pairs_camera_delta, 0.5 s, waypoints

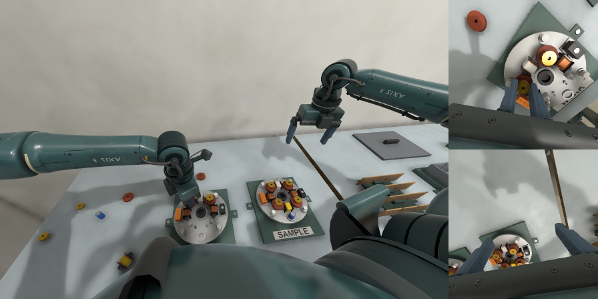R 280 -32 510, -1 73 68, 100 2 0, 110. L -107 152 458, 0 73 68, 53 58 -62, 21. Base. Camera 1299, 0 -74 -68

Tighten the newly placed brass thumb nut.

R: position x=+0 y=+0 z=+0 rotation rx=+0.0 ry=-0.4 rz=-0.4 | L: position x=+0 y=+0 z=+1 rotation rx=-0.1 ry=-41.8 rz=-38.5 grip=+15 | base forward=+0 left=+0 turn_left=+0.0
